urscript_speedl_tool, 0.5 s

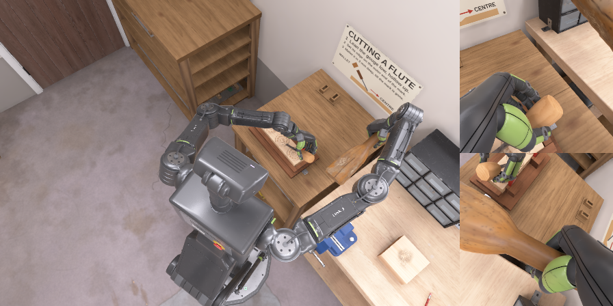R 542 1177 570, 22 91 -36, -55 41 72, 0, tips 14 46 120, 21 45 123, 4 42 121, -12 47 122, -27 47 108. L 295 1295 582, 12 87 -49, -90 -12 -42, 32, tips 16 -21 124, 22 -69 125, 4 -68 125, -13 -63 121, -27 -65 109. Base. Camera 2278, -2 91 42, 100 2 0

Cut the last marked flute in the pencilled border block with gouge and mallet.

speedl(in_tool([0.000, 0.000, 0.000, 0.00, 0.00, 0.00]), a=5) # right
rq_move(255) # right
set_thumb([0.000, 0.000, 0.000]) # right
set_index([0.000, 0.000, 0.000]) # right
set_middle([0.000, 0.000, 0.000]) # right
set_ring([0.000, 0.000, 0.000]) # right
set_little([0.000, 0.000, 0.000]) # right
speedl(in_tool([0.000, 0.002, -0.001, 0.00, 0.00, 0.00]), a=5) # left
rq_move(210) # left
set_thumb([0.000, 0.000, 0.000]) # left
set_index([0.000, 0.000, 0.000]) # left
set_middle([0.000, 0.000, 0.000]) # left
set_ring([0.000, 0.000, 0.000]) # left
set_little([0.000, 0.000, 0.000]) # left
set_base([0.000, 0.000, 0.000])
